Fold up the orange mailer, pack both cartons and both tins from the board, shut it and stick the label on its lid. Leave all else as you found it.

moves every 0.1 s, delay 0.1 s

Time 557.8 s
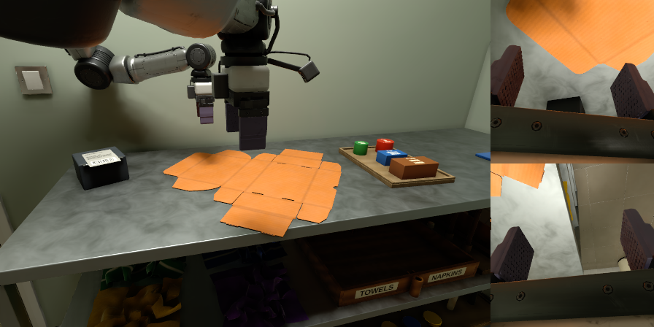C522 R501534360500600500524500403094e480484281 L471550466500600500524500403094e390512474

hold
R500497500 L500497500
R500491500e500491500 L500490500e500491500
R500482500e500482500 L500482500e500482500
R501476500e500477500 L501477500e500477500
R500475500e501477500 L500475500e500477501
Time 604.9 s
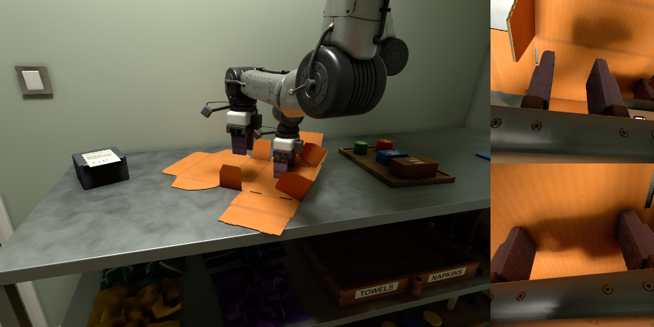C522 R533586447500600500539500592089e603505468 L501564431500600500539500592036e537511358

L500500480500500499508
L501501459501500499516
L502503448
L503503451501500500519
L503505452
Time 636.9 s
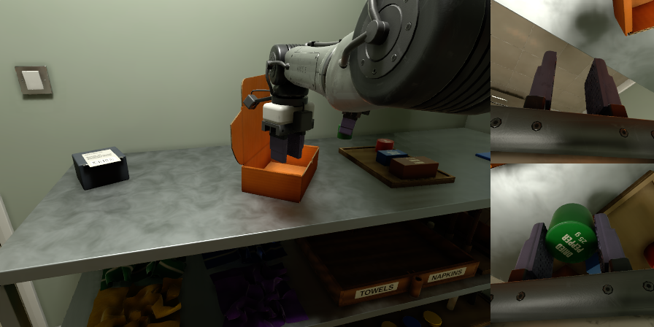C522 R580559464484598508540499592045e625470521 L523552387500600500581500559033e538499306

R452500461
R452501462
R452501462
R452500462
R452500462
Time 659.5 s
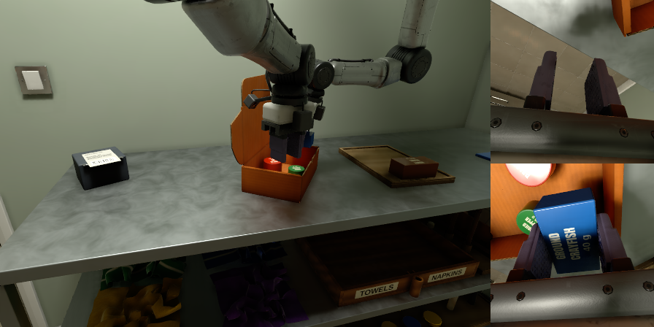C522 R542560448484599507540500592047e625509475 L524552387500600501581500558033e489477318

R500520500
R501540500
R501546500
R500541500
R500529500
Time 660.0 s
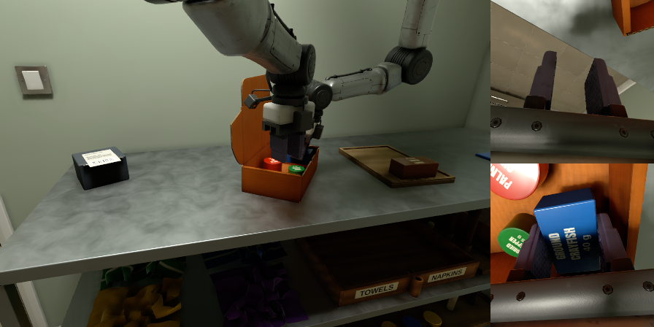C522 R542575448484599507540500592047e624509473 L523552387500600501581500558033e489477318

R501515499500500500508
R501506500
hold
hold
hold
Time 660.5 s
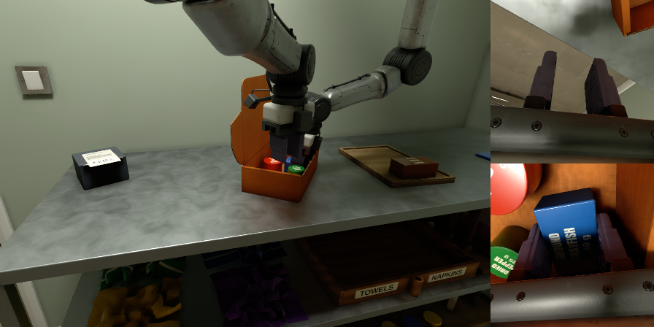C522 R542582448484598507540500592050e623510471 L523552387500600501581500558033e489477318

hold
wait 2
R500482500e503498507
R503464500500500500506e509497511
R513456499500498500500
R526457496500495500510
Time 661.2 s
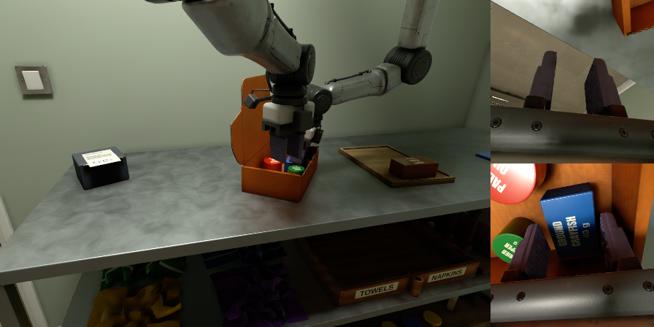C522 R543574448484598507540500592055e624509473 L523552387500600501581500558033e489477318

R545473494500491500500
R561490494500488500509
R569498493500486500500e554477519
R569500493500486500505
R567500494500486500500
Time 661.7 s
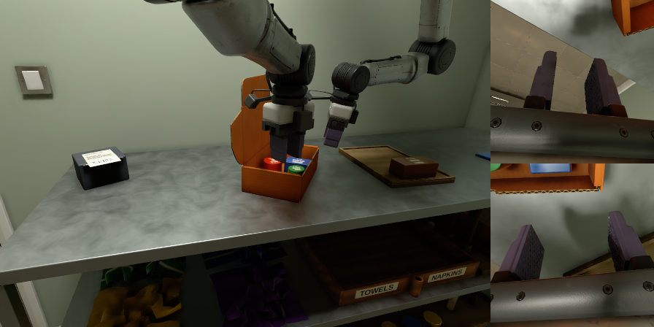C522 R568562445483598504523500597069e647502481 L524552387500600501581500558033e489477318

R567500493500486499504
R568499493500487499500
R567499493500487500505
R568500493500486500500e535462512
R568502493500486500500e530463511
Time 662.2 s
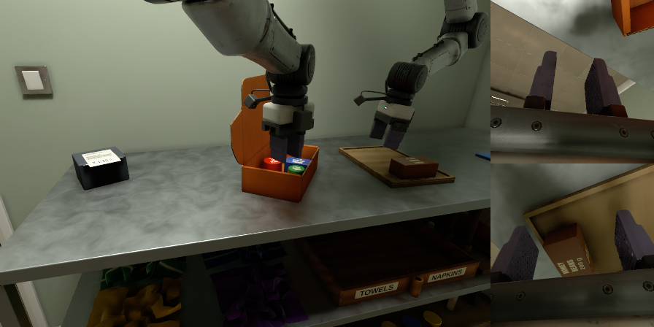C522 R604561442483598500498500600083e672484487 L523552387500600501581500558033e489477318

R566507494500491500500
R561511494499496499500
R538508496
R513503499500499500500
hold
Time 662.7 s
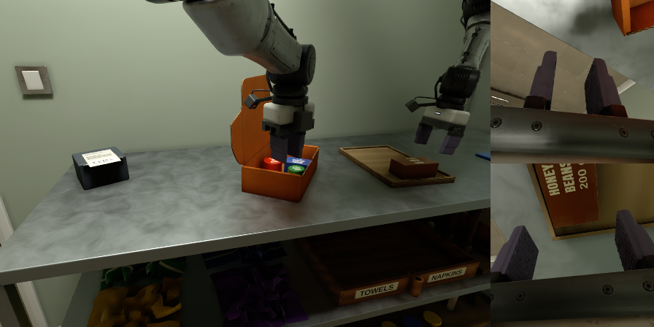C522 R636565439483599497484500599083e685469490 L524552387500600501581500558033e489477318

R499500500
hold
hold
R498500500
hold
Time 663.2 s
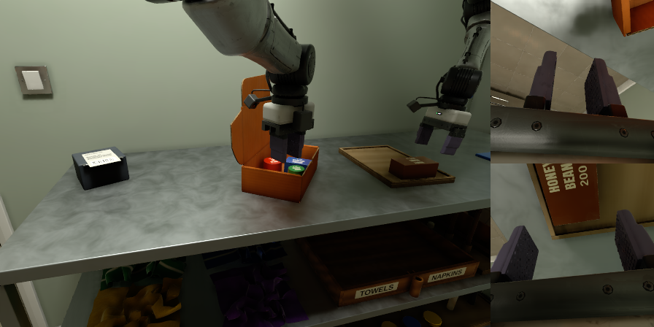C522 R636565439483598497483500599083e685469490 L523552387500600501581500558033e489477318

hold
hold
R482511498
R465522495500500500488
R466530495
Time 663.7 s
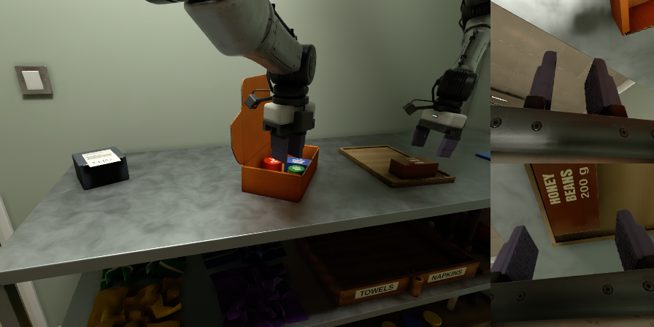C522 R631568438483598497483500599083e683471489 L524552387500600501581500559033e489477318

R482531498500500500481
R494521500e488515496
R498510500500500500475e494507500
hold
hold
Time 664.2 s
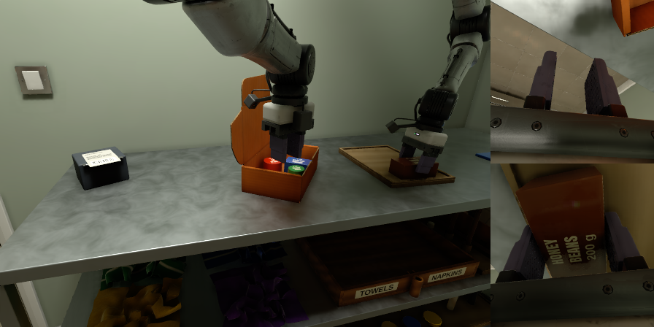C522 R624579437483598497483500599058e675482485 L523552387500600501581500558033e489478318

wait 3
R501499500
hold
R501499500
hold
hold
R500478500
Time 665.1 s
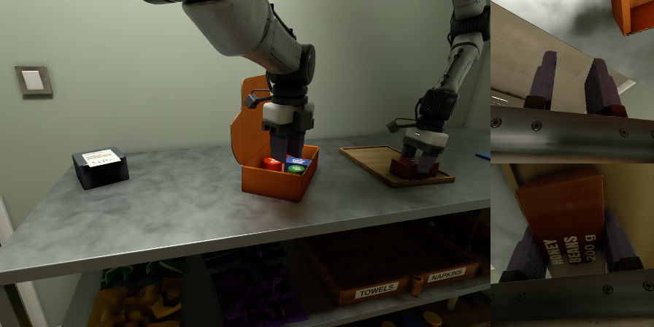C522 R624579437483598497483500599057e676482485 L523552387500600501581500558033e489477318

R499457499
R491452499500502500500
R477458497500504500500
R457474494500507500500e485517496
R443491492500509500500e470534488
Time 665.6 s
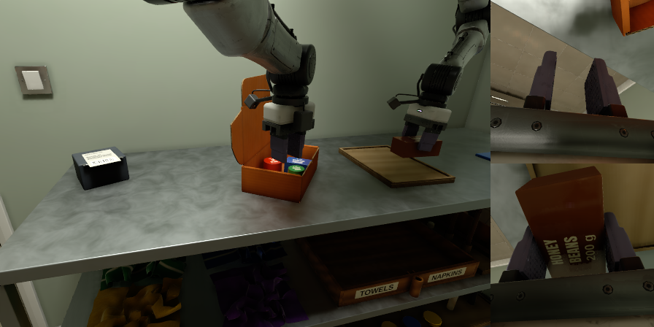C522 R619560436483599497486500599057e680477488 L524552387500600501581500558033e489477318

R435500491500510500500e463541481
R436501491500511500500e460540478
R438500492500511500500e457537477
R437500492500510501500e454533477
R436500492500510501500e451529475
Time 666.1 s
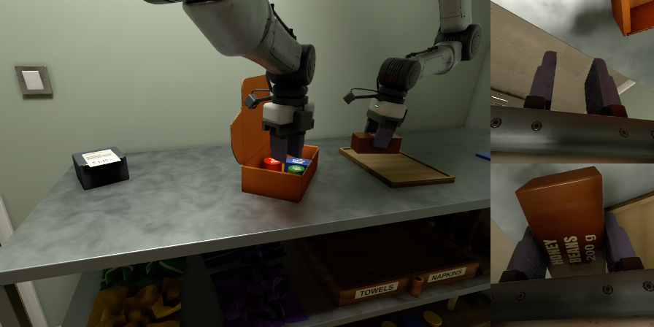C522 R587559432483599501505500600057e660497478 L524552387500600501581500558033e489477318

R437499492500510500500e449526474
R437499492500510500500e447522474
R436499492500510500500e446517474
R437500491500511500500e445512474
R437500491500511500500
